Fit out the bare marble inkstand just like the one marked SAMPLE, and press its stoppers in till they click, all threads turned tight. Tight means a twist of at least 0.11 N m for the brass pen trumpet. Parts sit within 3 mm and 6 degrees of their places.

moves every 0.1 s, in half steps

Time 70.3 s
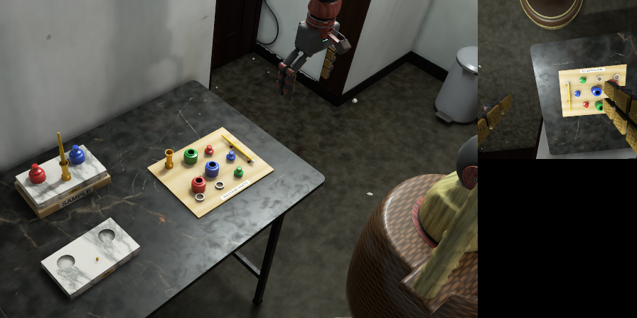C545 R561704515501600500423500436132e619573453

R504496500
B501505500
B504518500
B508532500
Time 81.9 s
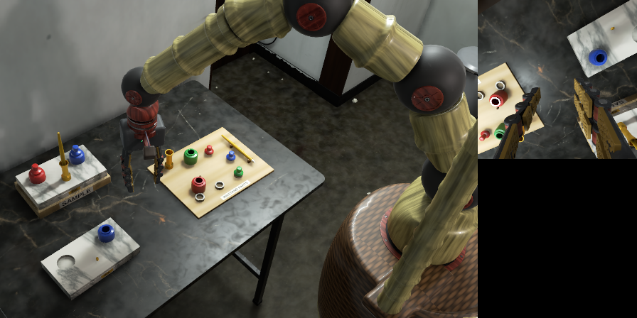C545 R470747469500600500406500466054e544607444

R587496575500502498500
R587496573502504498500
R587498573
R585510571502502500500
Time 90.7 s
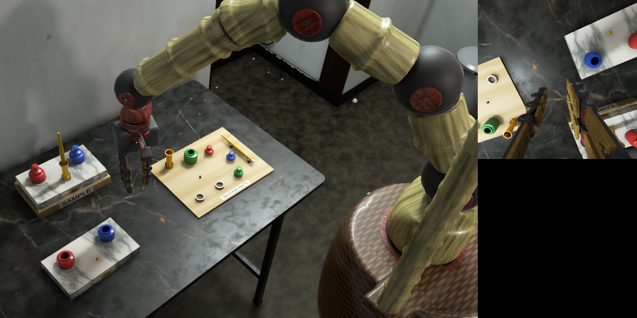C545 R466747468499600500408499460031e542609444

R577496579500524498500
R577496579502524498500
R577496577502524500500
R577496577500524500500
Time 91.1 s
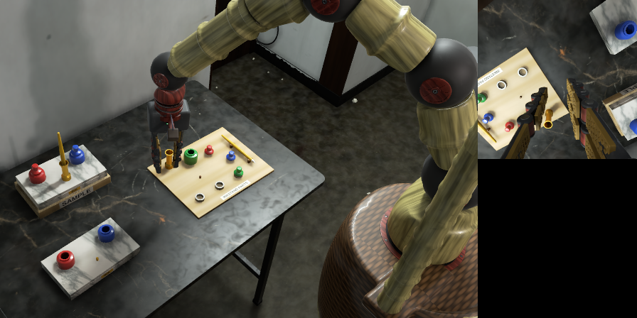C545 R482747485499600500403499477031e551604452

R577496579500524498500
R577496579500522498500
R577498577502522498500
R577498577502524498500
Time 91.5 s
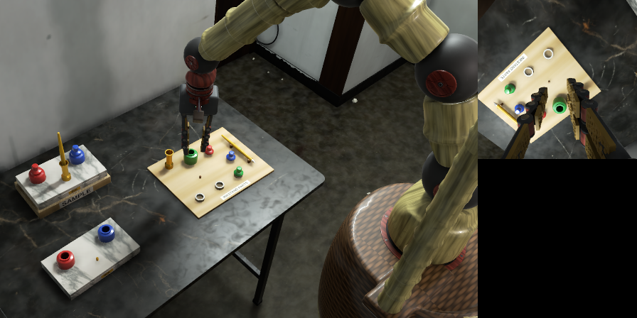C545 R498747502500600500400500494031e559601461

R577496577502524500500
R577500579500528500500
R575508577500530498500
R569528571502526498500
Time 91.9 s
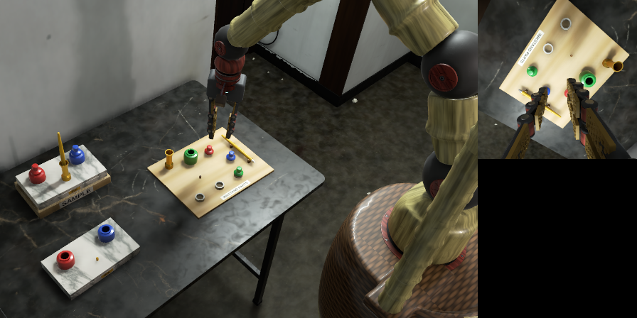C545 R514749518500600499401500515031e567601470

R561550563502520500500
R546574544
R530584528
R516572514502500498500
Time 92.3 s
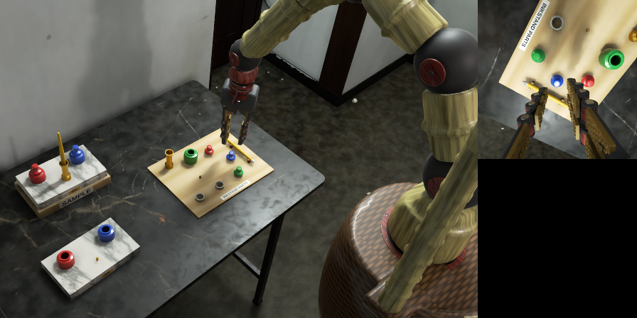C545 R523765527500600499402500522031e567610480

R506548504
R502522498
hold
hold
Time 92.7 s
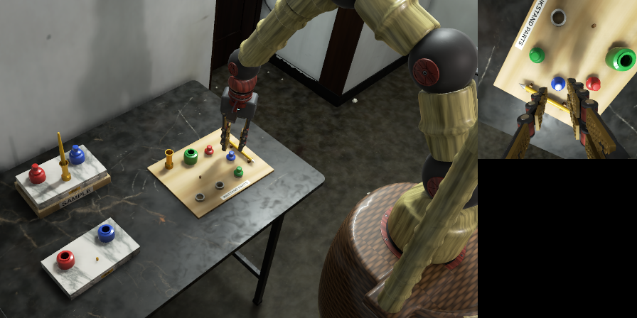C545 R523770527500600500402500522031e565614482

hold
R500506500
R500516500
R502524498
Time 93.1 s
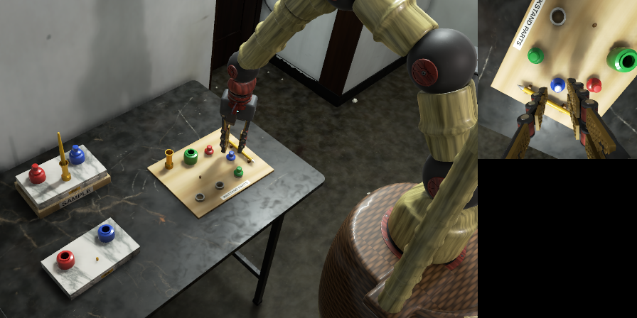C545 R523773527501600500402501522031e564616483

R502526498
R502522500
R502516500500500502475
R502508500
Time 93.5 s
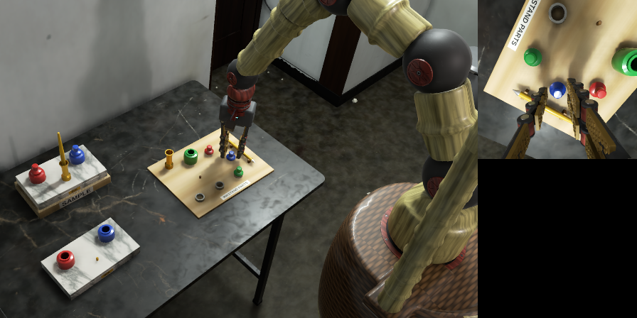C545 R523778527500600500402500522031e563619485

R502502498
hold
hold
hold
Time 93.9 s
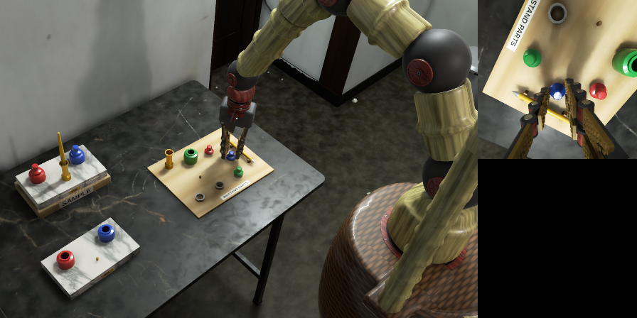C545 R523778527500600500402500522021e563620485

hold
hold
hold
R502478500
